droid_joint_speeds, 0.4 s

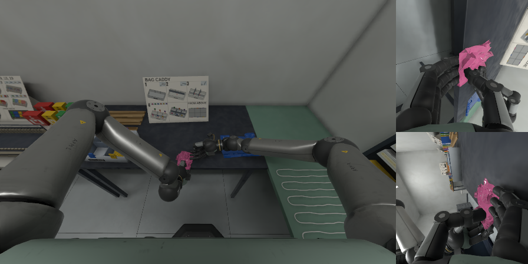R joints 66 35 -110 83 8 37 -120, 531 45 833, 0 98 -21, 0 -21 -98, 19, tips 0 27 111, 23 65 146, 0 64 147, -23 64 147. L joints 86 16 -134 124 -49 -72 4, 450 70 770, 70 -14 -70, 71 -1 71, 1, tips 0 10 145, 23 -11 146, 0 -8 146, -23 -10 146. Torso joints 705. Base. Head 0 49. Camera 132 -1 1429, 66 0 -75, 0 -100 0

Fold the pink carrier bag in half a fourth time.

[0.01, 0.01, 0.00, 0.02, -0.01, -0.01, 0.00, 0.84, 0.000, 0.000, 0.000, 0.000, -0.010, 0.005, 0.000, 0.000, 0.000, 0.000, 0.000, 0.000, 0.15, 0.21, 0.20, 0.07, -0.01, 0.52, -0.19, 1.00, 0.000, 0.000, 0.000, 0.000, 0.000, 0.000, 0.000, 0.000, 0.000, 0.000, 0.000, 0.000, 0.000, 0.000, 0.000, 0.000, 0.00, 0.00]
